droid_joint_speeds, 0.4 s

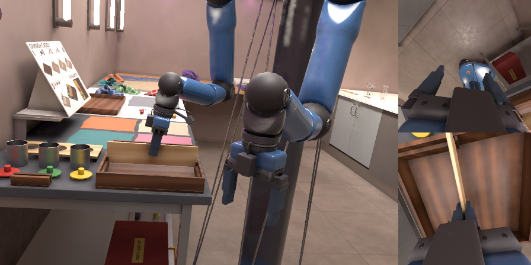R joints -8 -22 125 -8 -97 48, 323 -212 925, 13 -11 -99, -66 -75 0, 10. L joints 7 12 101 0 -114 -7, 496 269 984, 0 0 -100, 0 -100 0, 94. Torso joints 796. Base. Camera 1032 581 1286, -73 -63 -26, -67 74 10

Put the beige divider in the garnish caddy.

[0.00, -0.01, -0.08, 0.00, 0.08, 0.01, 1.00, 0.00, 0.00, 0.00, 0.00, 0.00, 0.00, 0.00, 0.000, 0.000, 0.000, 0.000]
